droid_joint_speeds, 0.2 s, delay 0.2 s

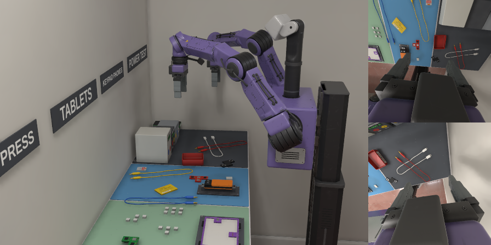R joints 159 -15 -49 97 55 -96 -21, 417 -442 310, 0 0 -100, 0 -100 0, 94. L joints 148 -13 35 52 30 -116 74, 509 -28 359, 0 0 -100, 0 -100 0, 94. Torso joints 656. Base. Camera 105 1688 814, 21 -92 -32, -98 -22 -2

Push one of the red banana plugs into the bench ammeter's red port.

[-0.11, 0.17, 0.29, 0.22, -0.45, 0.46, -0.01, 0.00, -0.01, -0.01, 0.00, -0.03, 0.01, -0.02, 0.01, 0.00, -0.002, 0.000, 0.000, 0.00]
